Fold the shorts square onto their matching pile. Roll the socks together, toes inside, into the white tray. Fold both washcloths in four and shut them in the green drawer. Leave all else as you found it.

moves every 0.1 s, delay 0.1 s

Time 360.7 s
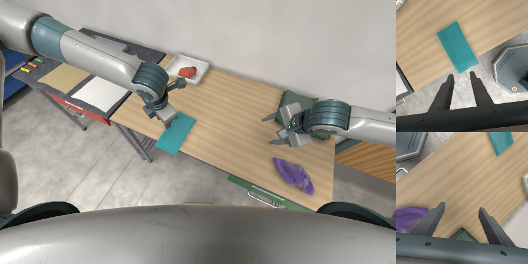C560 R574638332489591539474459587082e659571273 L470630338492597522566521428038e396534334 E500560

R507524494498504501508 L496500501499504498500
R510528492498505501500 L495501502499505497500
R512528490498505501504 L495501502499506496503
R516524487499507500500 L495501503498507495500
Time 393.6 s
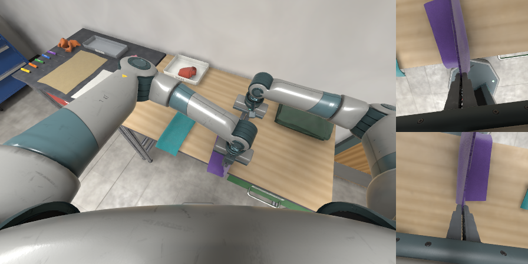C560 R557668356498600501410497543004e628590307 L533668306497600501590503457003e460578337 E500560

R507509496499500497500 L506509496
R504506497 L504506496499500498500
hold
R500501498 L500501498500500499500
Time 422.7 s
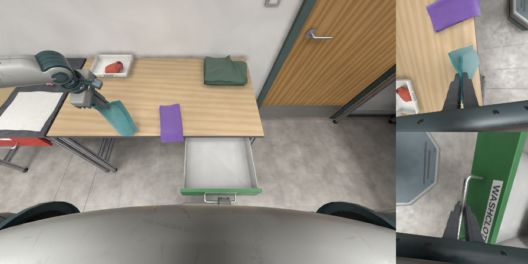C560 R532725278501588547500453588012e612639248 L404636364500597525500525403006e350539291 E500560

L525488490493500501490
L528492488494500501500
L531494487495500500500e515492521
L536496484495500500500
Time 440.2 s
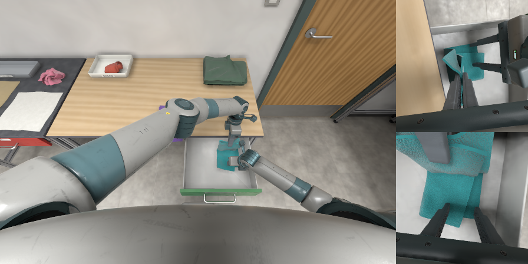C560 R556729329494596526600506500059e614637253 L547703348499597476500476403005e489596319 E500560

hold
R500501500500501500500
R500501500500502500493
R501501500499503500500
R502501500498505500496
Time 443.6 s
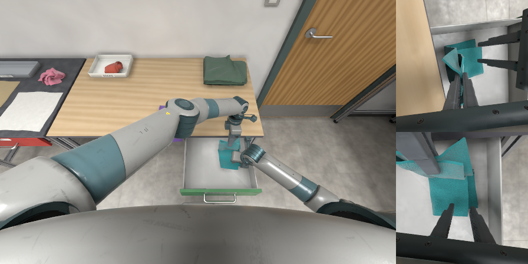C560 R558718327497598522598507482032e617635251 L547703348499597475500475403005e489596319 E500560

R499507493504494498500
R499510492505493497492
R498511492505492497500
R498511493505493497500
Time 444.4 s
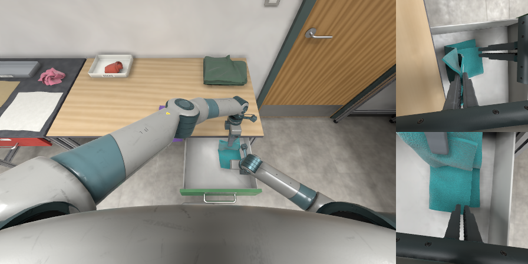C560 R558725324499596530600502496008e616636247 L547703348499597475500475403005e489596319 E500560

R499510498501497498503
R500509499501498498496
R500507499
R500505499
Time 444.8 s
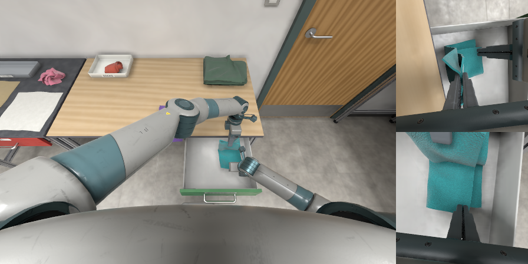C560 R558729324500595531600500499003e615637247 L547703348499597475500475403005e489596319 E500560

R500503499500499500500
hold
R502501499
R504501499
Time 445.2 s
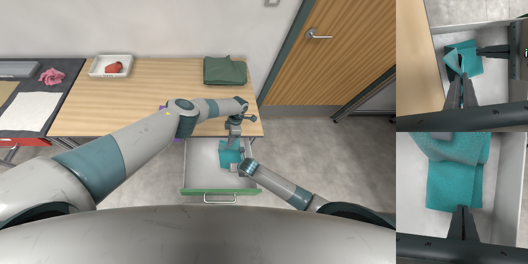C560 R558730324500595531600500500003e615637247 L547703348499597476500476403005e489596319 E500560

R506501499
R508501500e506497503
R509501500e507496503
R510501501e507496503
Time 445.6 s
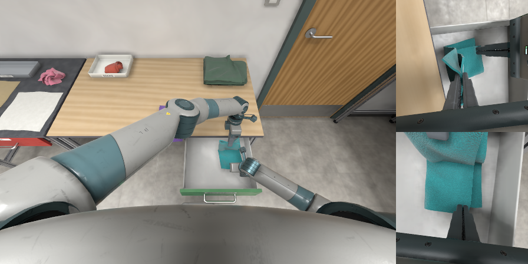C560 R560729324500595531600501500003e617636247 L548703348499597476499476403005e489596319 E500560

R510501501e506496502
R510501501e506496502
R510501501
R509501500
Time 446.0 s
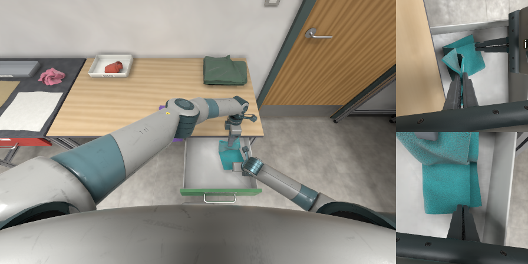C560 R563729325499595531600501500003e619635247 L547703348499597475499475403005e489596319 E500560

R507501500
R505501499
hold
hold
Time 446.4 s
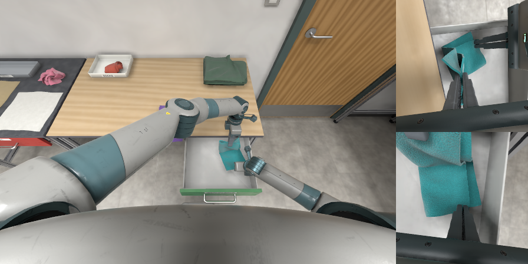C560 R565729325499595531600501500003e620634247 L547703348499597475500475403005e489596319 E500560

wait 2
R500500499
R500498498
R499495498
R498490496499500500500
R497486496498500500500
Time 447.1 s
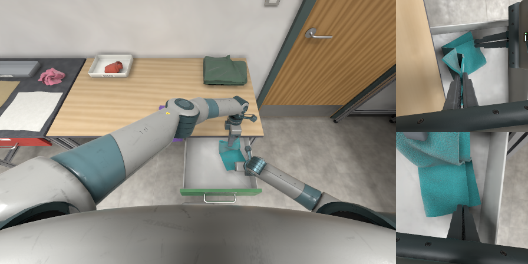C560 R565729325500595531600500500003e621634247 L547703348499597475500475403005e488596319 E500560

R497482495
R496481495498500500500
R496481494498500499500
R496482495497500499500
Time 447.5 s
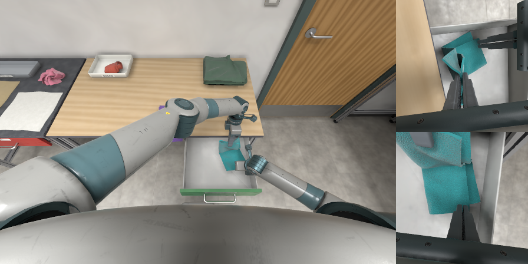C560 R564723323499596528600501500003e622632247 L547703348499597475499475403005e488596319 E500560

R497485496
R498489497
hold
hold
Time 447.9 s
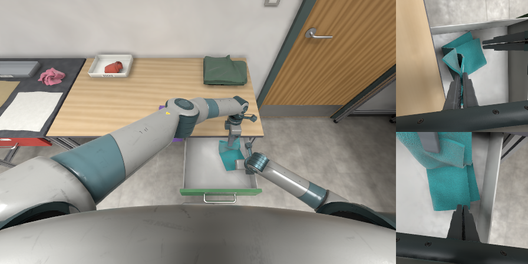C560 R563718322500597526600500500003e623632248 L547703348499597475500475403005e488596319 E500560

hold
hold
R499495498 L498498498
R499491497500500500505 L498497498501500499500
R499483494 L498496498503500500500
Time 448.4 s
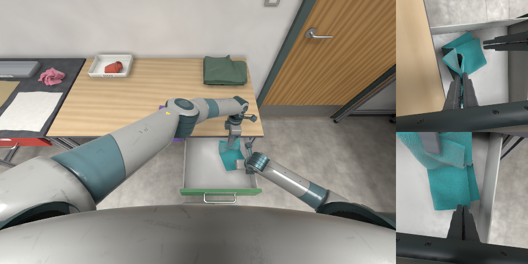C560 R563718322500597526600500500003e623631248 L547703348499597476499476403005e487596320 E500560

R499477492 L498495497504500500500
R499471490 L499494497505500500500
R500468488500500500504e513490500 L499492497506500499500
R500466487 L499492496507500500500e485487512
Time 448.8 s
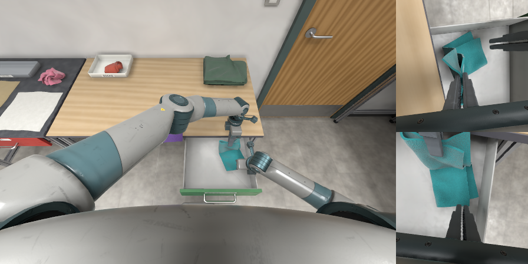C560 R563710319500597526600500500008e627629247 L547702348499598481499481402005e482594324 E500560

R500466486 L499492495507500500500
R498469486 L499491496507500500500
R500473485500500500505 L498491495506500500500
R502477484 L498489495505499500500
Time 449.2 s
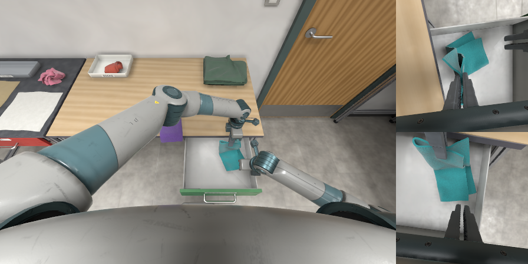C560 R564699315500596526600500500013e631626245 L547699347499599489499489401005e478590328 E500560

R507481482500499499503 L498487494504498500500
R514483479501498499500 L499483492504497500500
R520485476502497499504 L499481490504497500500
R527485473502496499500 L499478488503497500500
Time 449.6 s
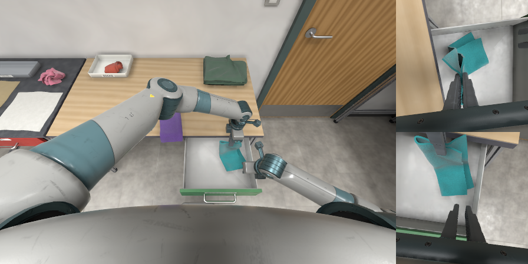C560 R567692309500596527600500501020e637621241 L547695345500600494502494400005e475585331 E500560

R531486471502495498504 L498476488503498500500
R534486470503494498500 L498473487502498500500e494479510
R536487470503494498503 L498472486502498500500e495479509
R536488471503494498500 L498472485502497500500e496479508
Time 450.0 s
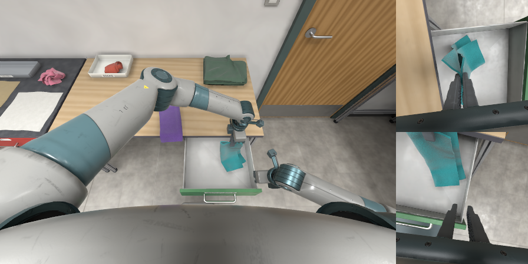C560 R577688299500595530600498507027e649606233 L547687341500600498505498400005e472578335 E500560

R535489473503495498500 L497473485502497500500e496481507
R532491476503495498500 L497473486503497500500e497480507
R527492479502496499503 L497475486503497500500e499481506
R521494484501496499500 L498477487503497500500
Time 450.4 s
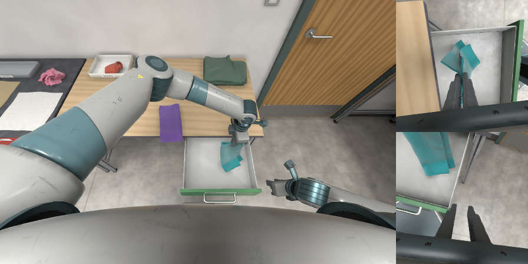C560 R589685290500594533599495513030e659589229 L546678337500600501508501400005e470571338 E500560

R514495489 L498480488503497500500
R508497493 L498484489503497500500
L498487491503496500500
L497491492503494500500
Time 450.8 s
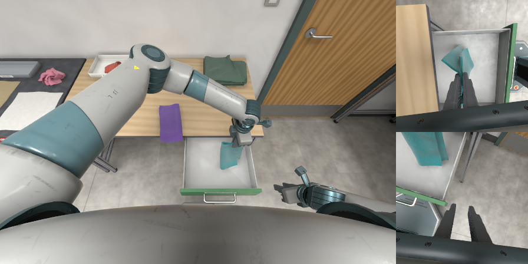C560 R594683287500594534599495516030e662582229 L546672333500600504511504401005e469567339 E500560

L497493493502492500500
L497495493501490500500
L497495494500488500500
L496496494500485499500
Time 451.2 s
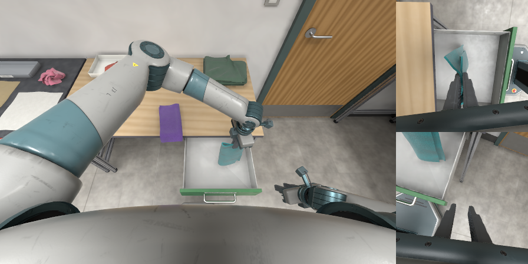C560 R594683287500594534599495516030e662582229 L545670331500600506521506402005e469566339 E500560

R499499499501500500500 L496496494500483499500
L495496495500482499500
R499499499 L495496495500481499500
L495496495500479499500e495501501
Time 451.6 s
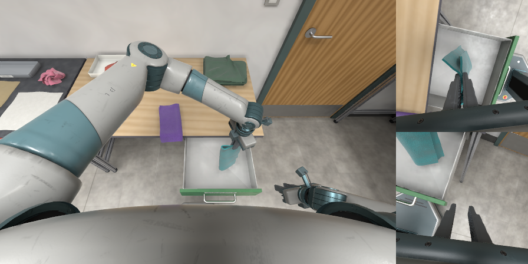C560 R594683287500594534599495516030e662582229 L544668329500600506539506408005e467567339 E500560

L495497495500478498500e496501501
L495497495500477498500e497504500
L495497495500476499500
L495497495500476499500
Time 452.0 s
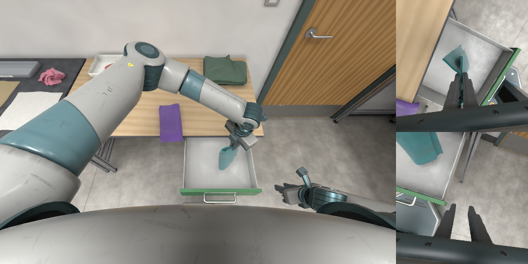C560 R594683287500594534599495516030e662582229 L543667328500600506562505422005e465568340 E500560

L495497495500476499500
L494497496500476498500
L494497496500476498500
L494497496500476498500
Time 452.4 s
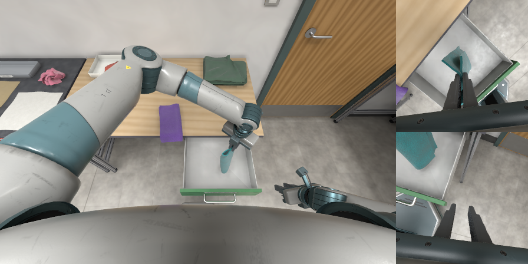C560 R594683287500594534599495516030e662582229 L541667327500600506582504442005e463570340 E500560

L495497496500477499500e496503500
L495498496500478499500
L495498496500479499500
L495498496500480499500
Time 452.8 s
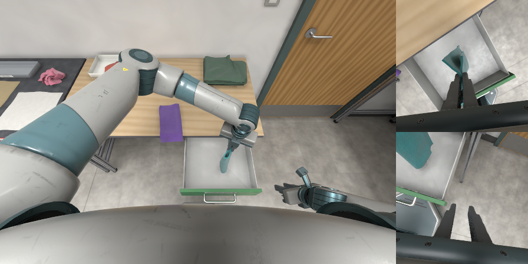C560 R594683287500594534599495516030e662582229 L540666326500600506594502466005e461572340 E500560

L496498497501482499500
L496498498501484499500
L497499498500485499500
L497499498500487499500
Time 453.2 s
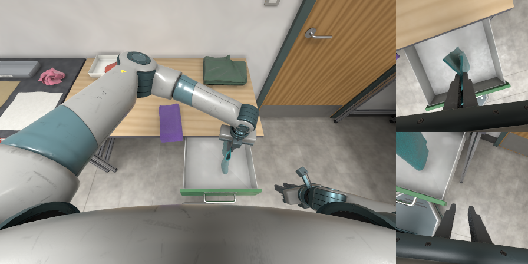C560 R594683287500594534599495516030e662582229 L539666325500600507599501486005e460574339 E500560

L497499498500490499500
L497498498500493499500
L498498498500495500500
hold
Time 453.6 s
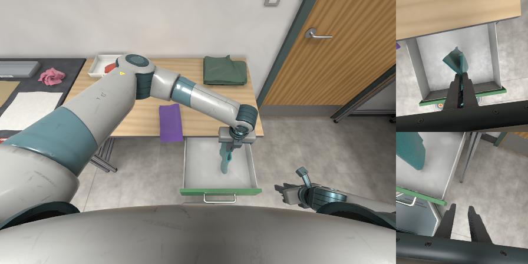C560 R594683287500594534599495516030e662582229 L538666324500600506600500498005e458575339 E500560

hold
hold
hold
hold
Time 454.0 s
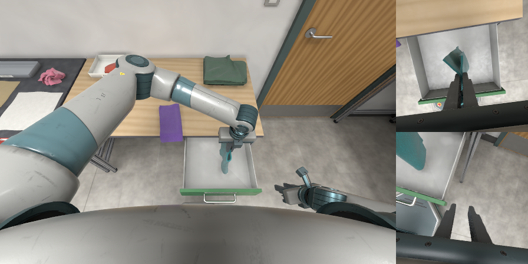C560 R594683287500594534599495516030e662582229 L538666324500600506600501499005e459575339 E500560

L499500499
L499500500
hold
hold
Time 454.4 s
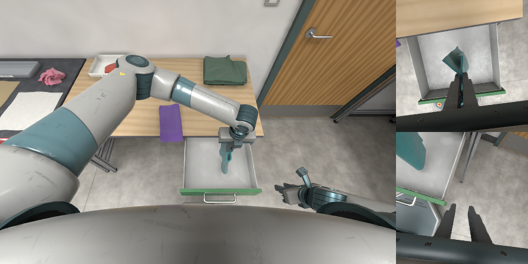C560 R594683287500594534599495516030e662582229 L538666325500600506600501499005e459575339 E500560

hold
hold
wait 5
R498498500500499500500 L499498499
R498497501500498501500 L498497499500501500500
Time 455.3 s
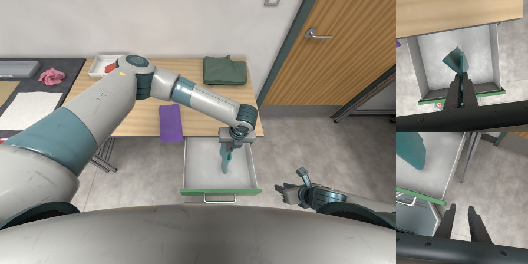C560 R594683287500594534599495516030e662582229 L538666325500600506600501499005e459575339 E500560

R496496503501496503500 L497495498500503500500
R495495505501494504500 L495493498500505500500
R493493507501492506500 L493490498500507500500
R491492509502490507503 L492488499500509500500
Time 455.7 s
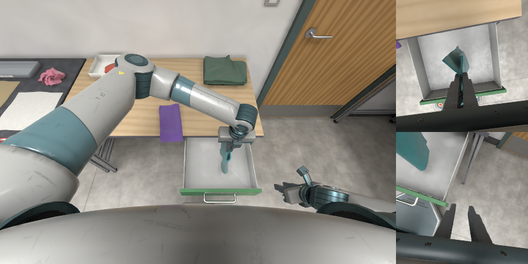C560 R593682288495594535598498521030e663578231 L537665324500600506600501495005e457574340 E500560

R490491511502488508500 L490486499500511500500
R488490511502487509500 L489484498499513500500e492484505
R487489512503486510500 L488482498499514500500e490480506
R486489512503485511500 L487481498499516501500
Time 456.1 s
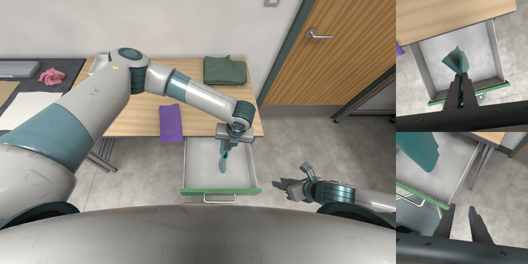C560 R590680292481592535594506534033e665571234 L534660324501600506598500482005e454568342 E500560

R486489513503484511500 L486480498500517501500
R485489513503483511500 L486478498500518501500
R484490513503484512500 L485477497499519500500
R484490513503484512500 L484476498499520501500
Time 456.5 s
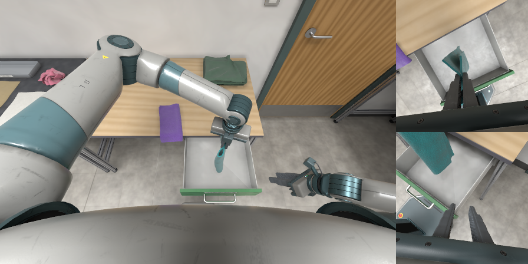C560 R585676297463587532584516552033e666566238 L530653324501600505593501463005e450561343 E500560

R484491512503485511500 L483476498499520501500
R485491512503486510500 L483476497499520501500
R484492510504487510500 L484476498499520500500
R482493509506489510500 L484476497499520500500
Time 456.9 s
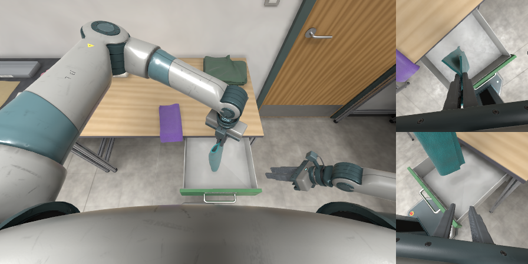C560 R580674301447580527571525566033e667566242 L525645323501600504582501442005e444554344 E500560

R481494508508490510500 L485477498500519501500
R481496508509491510500 L486479497500518501500
R481496508509491510500e498511502 L486480497500517501500e490480501
R477496509509489511500e493528496 L486479498499518501500e487479500
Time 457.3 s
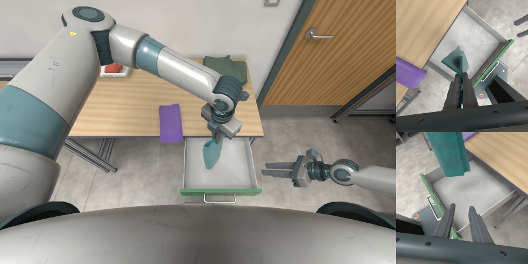C560 R574673305433570526558526577033e666569243 L519637323502600503565502424005e440548345 E500560

R473494511511488513500 L484477498499519501500e485478500
R468494511512487514500 L484476498499520500500e484478499
R467492511513487515500 L483475497499521500500e484480498
R466493511513486515500 L484476497499520501500
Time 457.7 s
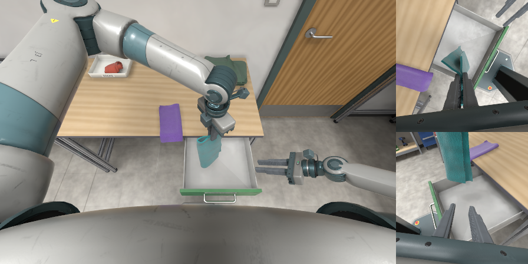C560 R566671308421557524544524587033e662583240 L515630323502600502549501413005e434540344 E500560

R467494511513486515500 L484477498499519501500
R467495511512487515500 L485479498499518501500
R468495510512487514500 L486480498500518501500
R468495509511488514500 L487481498500516500500
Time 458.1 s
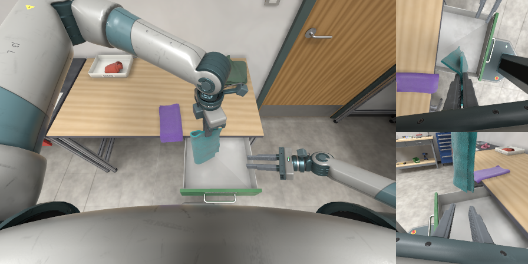C560 R554670313408537516523516596033e653600240 L510622322501600501525501403005e429535344 E500560

R470495508511488513500e472540515 L488482498500515500500
R472496508509489511500 L489484498499513500500
R474497507508490510500 L490486498499512501500
R478497506507492508500 L492488498500510501500
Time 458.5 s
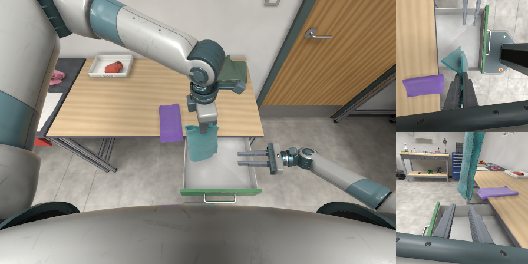C560 R545668315403523507509507599033e644613245 L506617322501600500511500401005e425531343 E500560

R482497504506494507500 L493490498500509501500
R487497503505495505500 L495492498500506500500
R490499501503497504500 L496494498500505500500
R494499500502498502500
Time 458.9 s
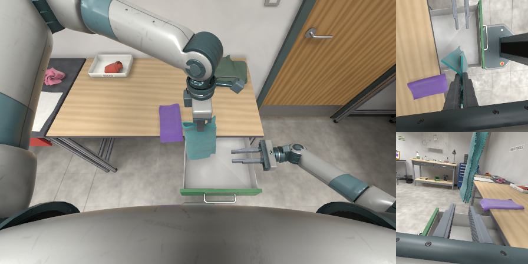C560 R540668317401515501501501600033e639619248 L505614322500600500502500400005e424529342 E500560

hold
hold
hold
hold
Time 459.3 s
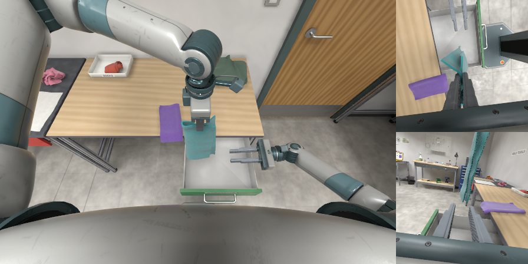C560 R539668317401514500500500600033e638619249 L504613322500600500500500400005e424529342 E500560

hold
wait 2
R496499498
R493500497500499500500
R487501495500498501500
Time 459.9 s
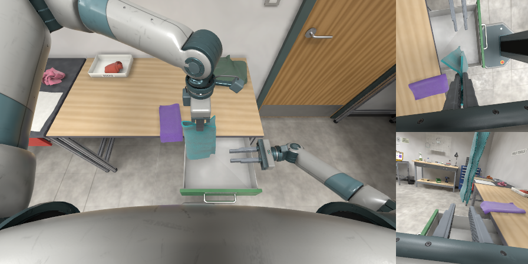C560 R538668317401513500500500600033e638619249 L504613322500600500500500400005e424529342 E500560

R482501493500497502497
R478502492500497502500
R476502492500497502500
R475502493e489509506
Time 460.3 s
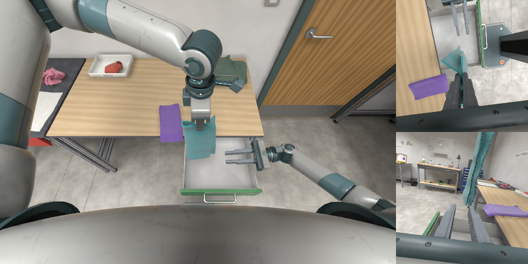C560 R532669315401511497497500600030e634623250 L504613322500600500500500400005e424529342 E500560

R475501494500498501500e489508507
R475501496e490507507
R476500497
R479500499
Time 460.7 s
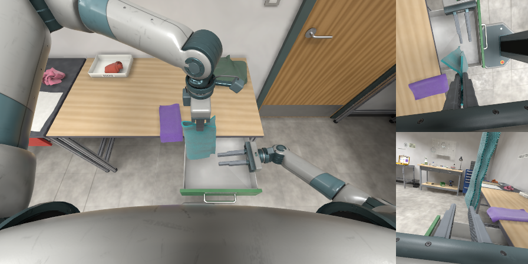C560 R523669314401510495495500600030e631626252 L504614322500600500500500400005e424529342 E500560

R482500499
R488500500
R493500501
R496500503
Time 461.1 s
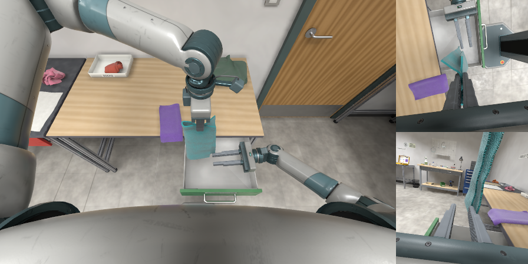C560 R519670314401510495495500600030e628627253 L505614322500600500500500400005e424529342 E500560

R498500505
R498500506
R499499507
R499499506
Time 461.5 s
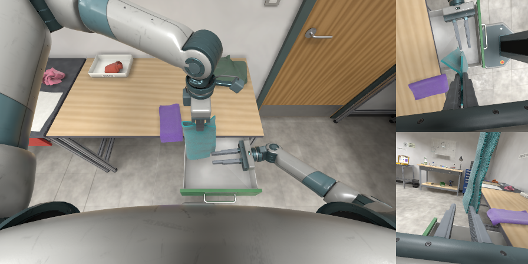C560 R518670316401510495495500600030e627628254 L504614322500600500500500400005e424529342 E500560

R499499504
hold
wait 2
R499500501
R499500502500498500500
